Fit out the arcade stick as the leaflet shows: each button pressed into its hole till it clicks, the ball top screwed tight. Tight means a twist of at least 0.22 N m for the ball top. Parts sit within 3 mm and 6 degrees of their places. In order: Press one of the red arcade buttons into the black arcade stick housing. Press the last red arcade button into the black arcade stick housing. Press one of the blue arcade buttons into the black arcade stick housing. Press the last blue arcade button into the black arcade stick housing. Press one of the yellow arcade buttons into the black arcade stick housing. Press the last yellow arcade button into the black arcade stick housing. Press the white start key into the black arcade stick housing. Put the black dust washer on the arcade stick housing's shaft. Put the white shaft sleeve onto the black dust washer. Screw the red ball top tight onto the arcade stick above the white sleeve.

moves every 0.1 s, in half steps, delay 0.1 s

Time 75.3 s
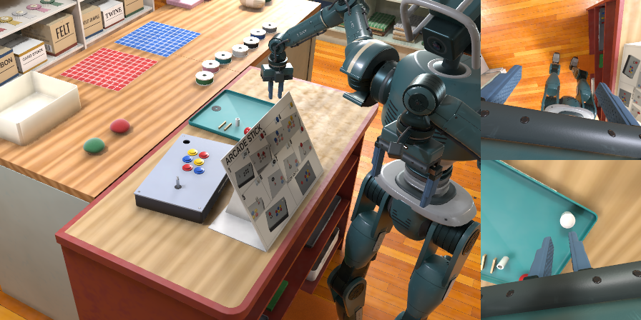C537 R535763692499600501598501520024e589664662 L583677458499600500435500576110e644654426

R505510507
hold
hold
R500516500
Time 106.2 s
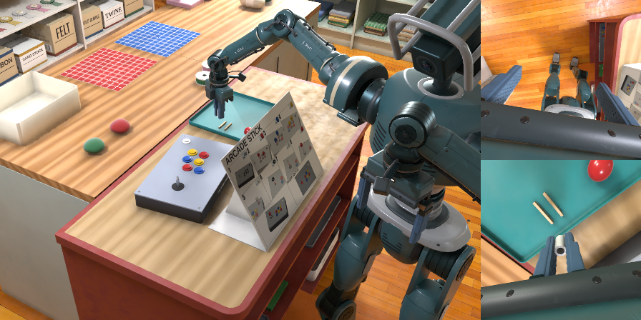C537 R481763656500600501560501420014e537666627 L572677433499600500434500575110e633654402

R425480453500464500500
R427480450500462500500
R431482442499462502500
R436484436499462502500
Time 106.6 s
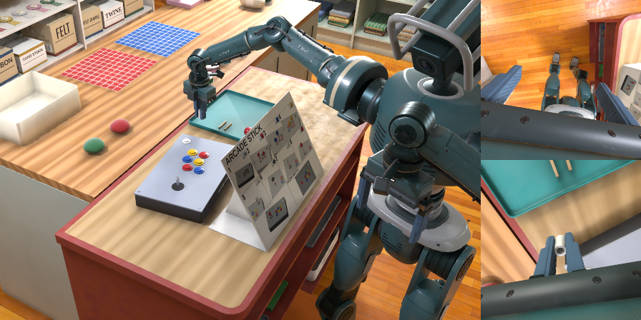C537 R466758646500600501580500440014e530671623 L572677433499600500434500575110e633654402

R445486428500464500500
R455486423500464500500
R467488418500462500500
R478490414500462500500
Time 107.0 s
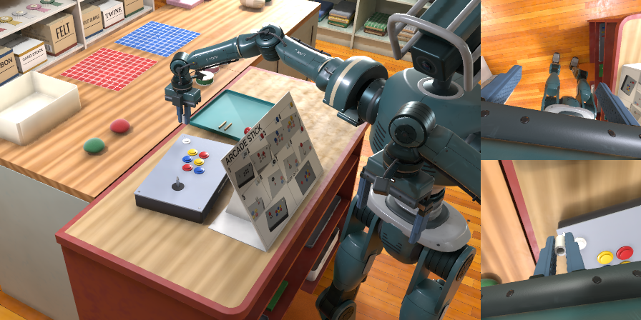C537 R454755631500600501593500463014e524676620 L572677433499600500434500575110e633654402

R490490411500462500500
R499492411499462502500
R506494411499464502500
R510494410498464499500
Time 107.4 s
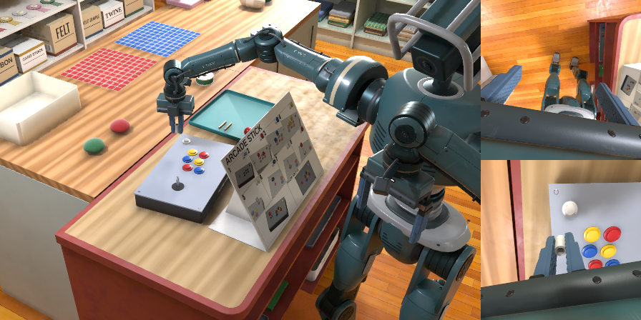C537 R451753613499600501600501491014e523677619 L572677433499600500434500575110e633654402

R514496411498462499500
R514498411498462499500
R517500410500464500500
R516500409500464500500
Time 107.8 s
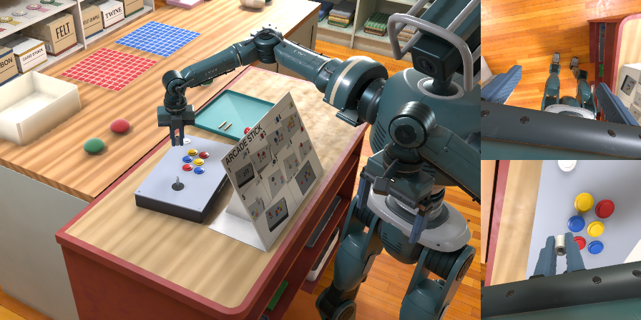C537 R454752594499600501598501518014e522677618 L572677433499600500434500575110e633654402

R514502411500462500500
R510504412498462499500
R504506417498466499500
R502508426500470500500
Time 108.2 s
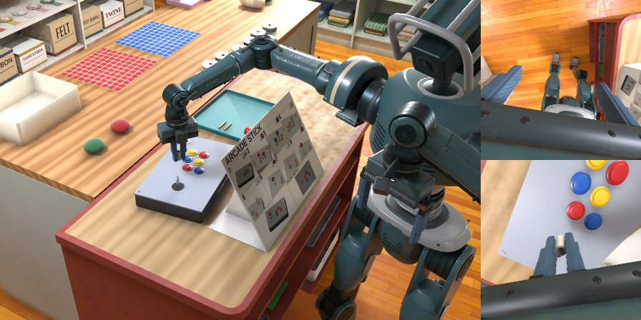C537 R457752575499600500590500544014e519681614 L572677433499600500434500575110e633654402

R499512445500476500500e478516474
R498514465500484500500
R496508483499492502500
hold
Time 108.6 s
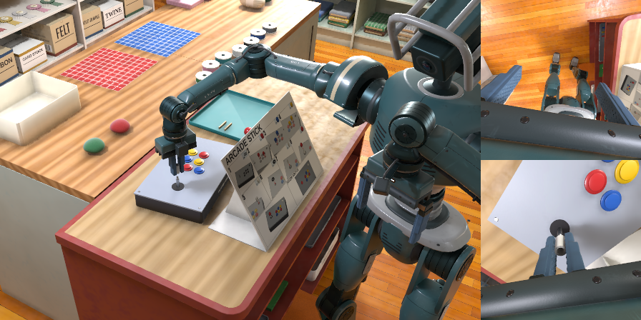C537 R456755563499600500581500559014e514685609 L572677433499600500434500575110e633654402

hold
hold
R502506501501500498500
R503512500
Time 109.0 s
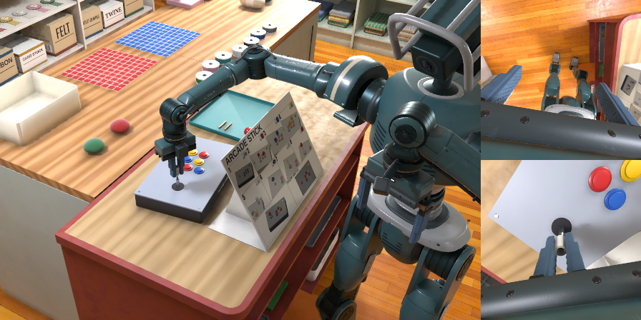C537 R456755562499600500580501560014e514686609 L572677433499600500434500575110e633654402

R503518500
R500520500
R500520500
R500522500
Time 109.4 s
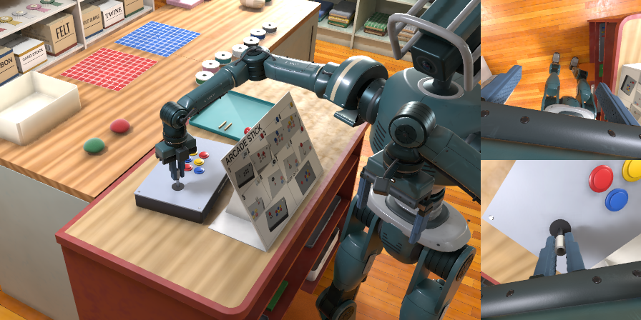C537 R457758562500600501580500560014e514687608 L572677433499600500434500575110e633654402

R500530500
R500534500
R500530500
R500522500
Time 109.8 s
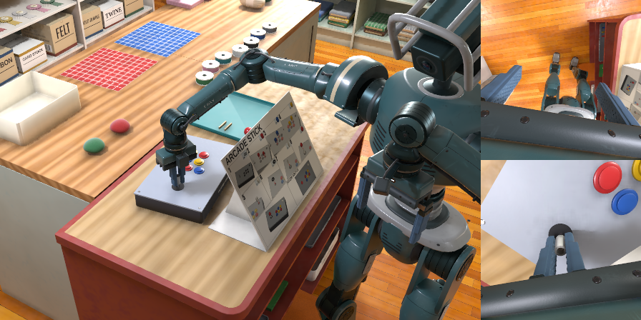C537 R457764562500600501580500560014e513688607 L572677433499600500434500575110e633654402

hold
hold
R500504500
hold
hold
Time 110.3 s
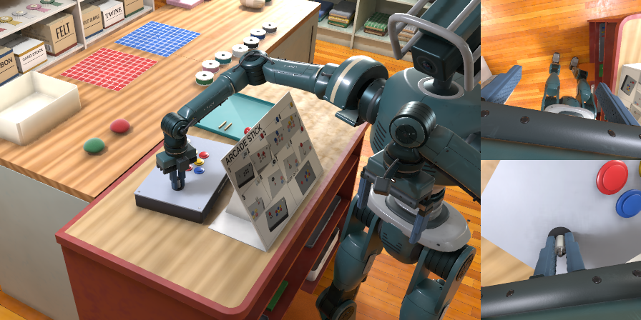C537 R457767562500600501580500560014e513689606 L572677433499600500434500575110e633654402

hold
R500500500
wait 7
R500500500500500500516
hold
hold
hold
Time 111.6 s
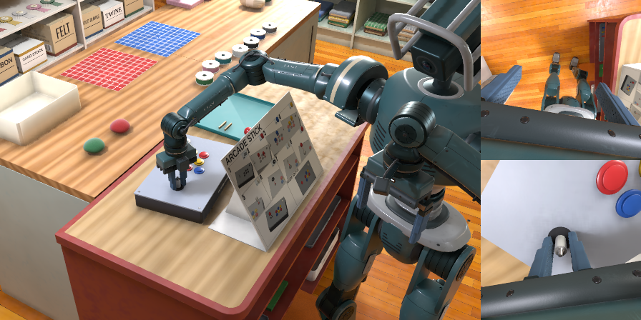C537 R457767562500600501580500560028e513689606 L572677433499600500434500575110e633654402

R497498503
R493490515
R486480533
R477470556500498500500
